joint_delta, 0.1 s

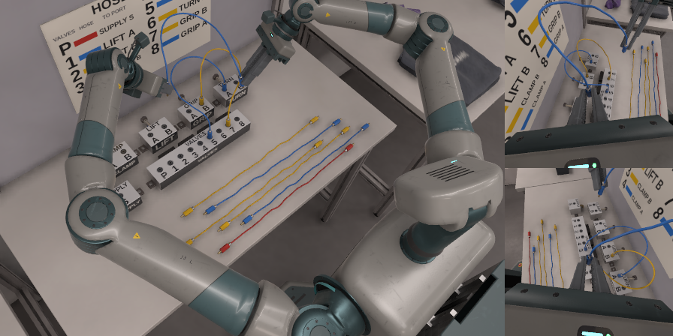R joints 98 46 -90 92 -65 64 -25, 686 -154 1087, 14 57 -81, 94 -34 -8, 13. L joints 102 27 -94 69 -58 65 -31, 771 59 1120, 14 -58 -80, -93 -35 9, 13. Torso joints 700. Base. Camera 91 460 2038, 33 -39 -86, -66 -74 9

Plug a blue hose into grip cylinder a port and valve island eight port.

R426547515545467376463487 L450467514512457361513487 B500500500
